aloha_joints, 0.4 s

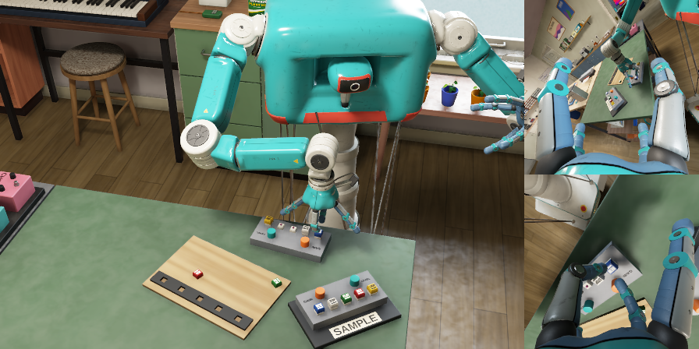R joints 57 28 -59 102 63 -100 98, 404 -88 70, 0 0 -100, 93 -38 0, 19, tips 0 -18 123, 92 0 112, 0 15 122, -93 0 111. L joints 14 42 22 115 -61 88 -130, 369 284 322, 15 -97 -21, -99 -16 3, 126, tips 0 73 123, 73 0 123, 0 -73 123, -73 0 123. Torso joints 465. Base. Camera 1543 -213 1125, -79 -1 -62, 1 100 -2
[0.252, 0.735, 0.392, 2.014, -1.061, 1.527, -2.270, 1.00, 0.000, 0.073, 0.123, 0.073, 0.000, 0.123, 0.000, -0.073, 0.123, -0.073, 0.000, 0.123, 0.993, 0.489, -1.022, 1.781, 1.098, -1.745, 1.710, 0.15, 0.000, -0.018, 0.123, 0.092, 0.000, 0.112, 0.000, 0.015, 0.122, -0.093, 0.000, 0.111, 0.465, 0.000, 0.000, 0.000]

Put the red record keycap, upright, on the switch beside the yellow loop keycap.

[0.251, 0.734, 0.391, 2.014, -1.062, 1.527, -2.271, 1.00, 0.000, 0.073, 0.123, 0.073, 0.000, 0.123, 0.000, -0.073, 0.123, -0.073, 0.000, 0.123, 1.004, 0.655, -1.035, 1.808, 1.179, -1.667, 1.143, 0.23, 0.000, -0.021, 0.123, 0.097, 0.000, 0.108, 0.000, 0.021, 0.123, -0.096, 0.000, 0.109, 0.465, 0.000, 0.000, 0.000]
